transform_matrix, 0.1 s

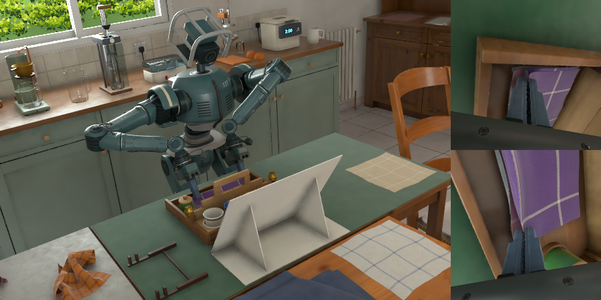R 391 -282 40, 43 5 -90, 90 -1 43, 2. L 395 -66 39, 43 -6 -90, 90 0 44, 2. Base. Camera 1772 -976 901, -78 47 -41, 55 83 -9
right matrix: -0.017 0.901 0.433 0.391 0.999 -0.006 0.053 -0.282 0.051 0.433 -0.900 0.040; gripper: 0.002
left matrix: 0.022 0.900 0.435 0.395 0.998 0.003 -0.056 -0.066 -0.052 0.435 -0.899 0.039; gripper: 0.002
base: 0.000 0.000 0.000

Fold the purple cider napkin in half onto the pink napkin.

right matrix: -0.017 0.901 0.434 0.391 0.999 -0.006 0.053 -0.282 0.050 0.435 -0.899 0.040; gripper: 0.012
left matrix: 0.021 0.900 0.435 0.395 0.998 0.003 -0.056 -0.066 -0.052 0.436 -0.898 0.040; gripper: 0.012
